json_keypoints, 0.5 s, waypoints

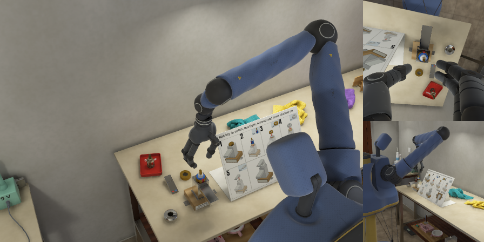R 543 -18 238, 0 5 -100, 4 100 5, 56, tips 0 -39 176, 15 39 178, -15 39 178. Camera -303 623 1316, 64 -42 -64, -56 -83 -2
{"arm": {"points": [542.9, -24.0, 358.2, 541.8, -55.9, 236.5, 544.6, 20.1, 240.3], "thumb": [0.0, -39.4, 175.9], "index": [15.2, 39.4, 177.7], "middle": [-15.2, 38.9, 177.7]}}

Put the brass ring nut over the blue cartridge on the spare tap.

{"arm": {"points": [613.5, -28.4, 327.1, 635.9, -54.3, 205.9, 585.4, 3.4, 208.5], "thumb": [0.0, -39.7, 175.9], "index": [15.2, 39.3, 177.6], "middle": [-15.2, 38.9, 177.6]}}
